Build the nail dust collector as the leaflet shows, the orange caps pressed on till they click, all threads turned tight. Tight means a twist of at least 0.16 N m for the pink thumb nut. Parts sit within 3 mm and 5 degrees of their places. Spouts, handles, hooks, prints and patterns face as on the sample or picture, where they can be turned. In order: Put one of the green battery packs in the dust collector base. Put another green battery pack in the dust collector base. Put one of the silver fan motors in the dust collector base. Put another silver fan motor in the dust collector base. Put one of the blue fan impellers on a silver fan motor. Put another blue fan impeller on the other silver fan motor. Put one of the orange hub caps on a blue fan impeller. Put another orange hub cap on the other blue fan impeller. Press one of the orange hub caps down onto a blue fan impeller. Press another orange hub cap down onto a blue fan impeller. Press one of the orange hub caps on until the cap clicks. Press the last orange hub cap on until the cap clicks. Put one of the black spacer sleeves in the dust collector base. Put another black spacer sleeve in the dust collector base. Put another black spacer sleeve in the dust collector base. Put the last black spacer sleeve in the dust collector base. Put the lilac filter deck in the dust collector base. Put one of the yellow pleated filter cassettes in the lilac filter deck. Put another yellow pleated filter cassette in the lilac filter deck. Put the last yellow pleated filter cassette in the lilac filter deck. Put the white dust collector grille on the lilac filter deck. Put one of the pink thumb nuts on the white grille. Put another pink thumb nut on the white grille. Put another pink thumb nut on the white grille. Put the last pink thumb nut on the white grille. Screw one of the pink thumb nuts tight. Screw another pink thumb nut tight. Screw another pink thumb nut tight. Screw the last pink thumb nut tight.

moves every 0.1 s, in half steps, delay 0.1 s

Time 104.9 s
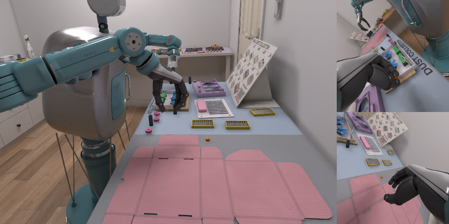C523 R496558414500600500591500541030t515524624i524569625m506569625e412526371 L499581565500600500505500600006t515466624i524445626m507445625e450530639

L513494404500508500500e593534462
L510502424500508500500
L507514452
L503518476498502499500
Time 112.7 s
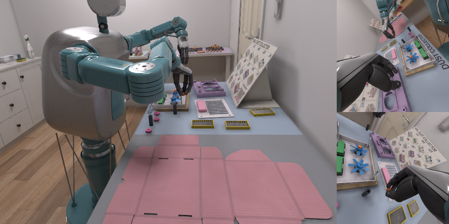C523 R509572492500600500579500561005t515535624i525555626m507555625e484536404 L515558580500600500477500597022t515472625i524434626m507434625e453528638

R468480598e544476602
R469488597501498498500e536484601
R470506592e526498597
R478532569500498500500e514514571
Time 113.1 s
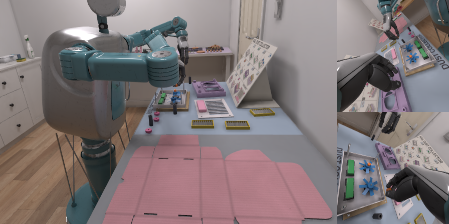C523 R502568513500600500579500562005t515535624i525555626m507555625e493532426 L515558580500600500477500597022t515472625i524434626m507434625e453528638

R489558536502498501500e503532533
R496566510
R500556500
R500534500
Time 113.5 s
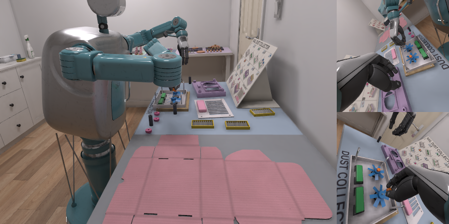C523 R499578522500600500578500562005t515535624i525555626m507555625e495537435 L515558580500600500477500597022t515472625i524434626m507434625e453528638

R501514498
hold
hold
hold
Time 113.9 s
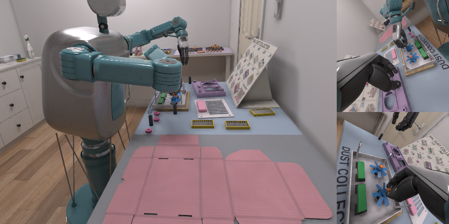C523 R499583522500600500578500563005t515535624i525555626m507555625e495540434 L515558580500600500477500597022t515472625i524434626m507434625e453528638

hold
R500500500
Ri498493498m500499500
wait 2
R498506499498500499500t502505499i498495498
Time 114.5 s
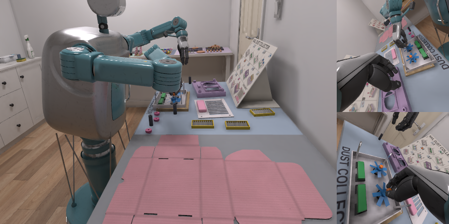C523 R499583522500600500578500563005t515535624i524555626m507556625e495540434 L515558580500600500477500597022t515472625i524434626m507434625e453528638

R498512499
R498516499i499496498
R501514498m500500499
R501510498
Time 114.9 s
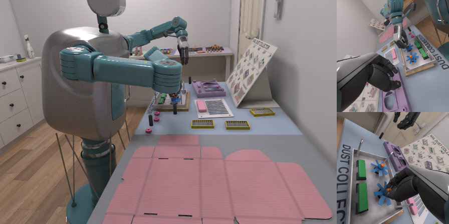C523 R499585522500600500578500563006t516534625i524555626m507555625e494541434 L515558580500600500477500597022t515472625i524434626m507434625e453528638

R500504500
hold
hold
Rt500503499i499498499
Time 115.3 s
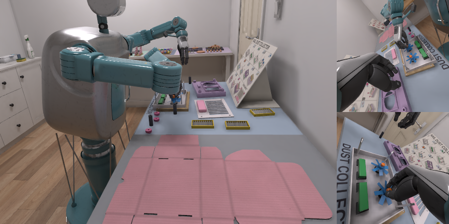C523 R499586522500600500578500563007t516534625i524555626m507556625e494542434 L515558580500600500477500597022t515472625i524434626m507434625e453528638

R500500500t500499500i500499500
Ri500501500m500501500
Rt500498500i500501500m500502500
R500500500t500498500i500502500m500503500
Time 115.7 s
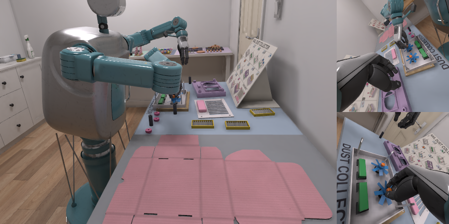C523 R499586522500600500578500563009t516532625i525556626m507557625e494541434 L515558580500600500477500597022t515472625i524434626m507434625e453528638

Rt500497500i500503500m500503500
Rt500495500i500509500m500507501
Rt500497500
hold
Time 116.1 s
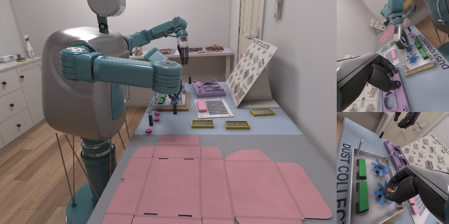C523 R499586522500600500578500563019t515528625i524562626m507562625e494542434 L515558580500600500477500597022t515472625i524434626m507434625e453528638

R500496500i499501500
R500484500
R500474500
R500472500
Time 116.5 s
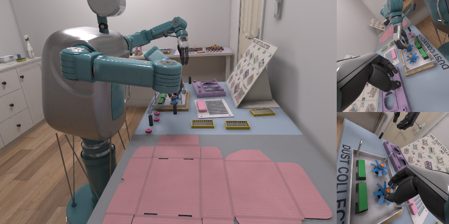C523 R499583522500600500578500563022t515528625i524565626m507565626e494541434 L515558580500600500477500597022t515472625i524434626m507434625e453528638

R500478500t500501500
R500488500
hold
hold
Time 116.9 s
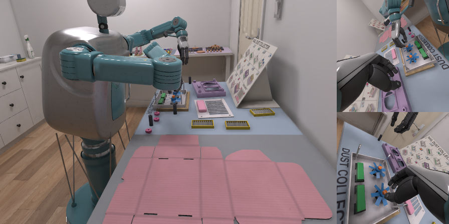C523 R499580522500600500578500563022t515528625i524565626m507565626e495538435 L515558580500600500477500597022t515472625i524434626m507434625e453528638

hold
Rt505502500i501506500m500502500
Rt530516496i503529500m500517504
Rt547535483i503550492m500549502
Rt543550467i502565474m498565490
Rt515556457i500547473m497566472
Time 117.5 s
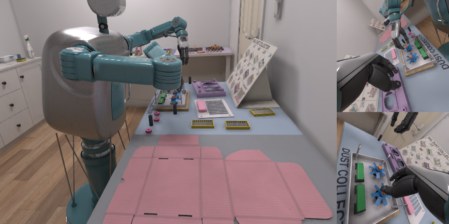C523 R499580522500600500578500563033t546543621i526594626m507587631e495538435 L515558580500600500477500597022t515472625i524434626m507434625e453528638

Rt494543465i500525481
Rt489522482i500506494m499511492
Rt492507496i498495505m500498502
Rt497492507i492472521m499475516
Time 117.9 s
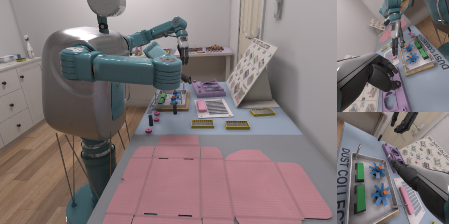C523 R499580522500600500578500563031t562600576i527642599m504650606e495538435 L515558580500600500477500597022t515472625i524434626m507434625e453528638

Rt492478512i490442528m500425512
Rt482464510i493422517m501404476
Rt470457499i498440505m502431454
Rt474465495i501470498m501473461
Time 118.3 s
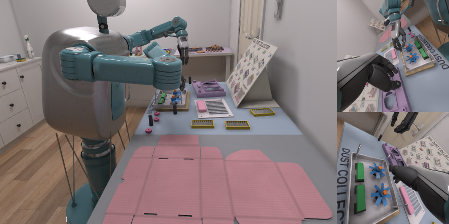C523 R499580522500600500578500563000t549581588i516584629m504571618e495538435 L515558580500600500477500597022t515472625i524434626m507434625e453528638

Rt482478493i500495499m501495485
Rt491490497i500497499m501498493
Rt496497497i500497499m501499495
Rt498498498i501495498
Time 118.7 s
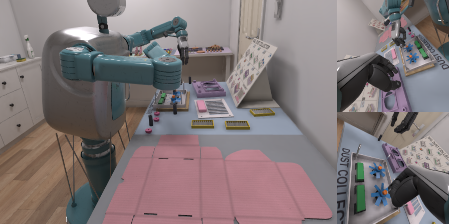C523 R499580522500600500578500563000t523546582i517553626m506544578e495538435 L515558580500600500477500597022t515472625i524434626m507434625e453528638

R501502498
hold
R501502498i500499500
hold
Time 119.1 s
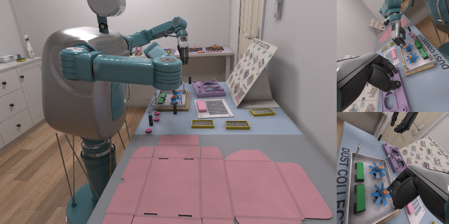C523 R499580522500600500578500563000t521544580i518548624m507543575e495538434 L515558580500600500477500597022t515472625i524434626m507434625e453528638

hold
hold
R500512500
R501524498
R501526498
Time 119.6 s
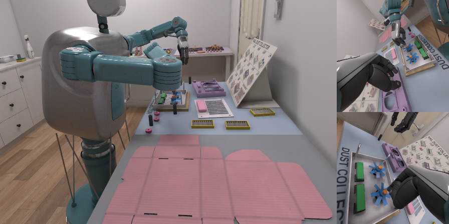C523 R499581522500600500578500563000t521544580i517548624m507543575e495539434 L515558580500600500477500597022t515472625i524434626m507434625e453528638

R500522500
R498524499
R497532498499500502500
hold
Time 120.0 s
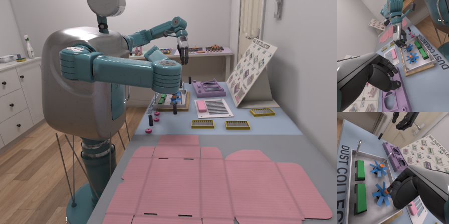C523 R500584522501600501578498563000t521544580i518545623m507543575e494541434 L515558580501600500477500597022t515472625i524434626m507434625e453528638

R494530494
Ri499504502
Ri499505502
Ri499506502
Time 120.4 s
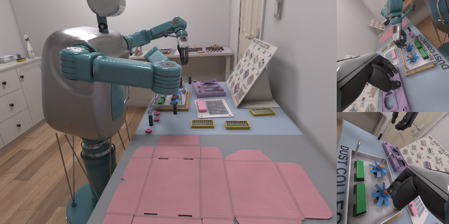C523 R500584522501600502578498562000t521544580i518543623m507543575e494542433 L515558580500600500477500597022t515472625i524434626m507434625e453528638

R493532496
R495536497
R496538495t500501500i498509503e497510501
Ri498510503
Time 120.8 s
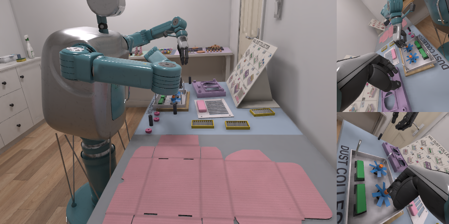C523 R500584522502600502578498562000t521543581i518543623m507543575e494542434 L515558580500600500477500597022t515472625i524434626m507434625e453528638

hold
Ri498511503
R494526494i498512504
R494508494i498513504
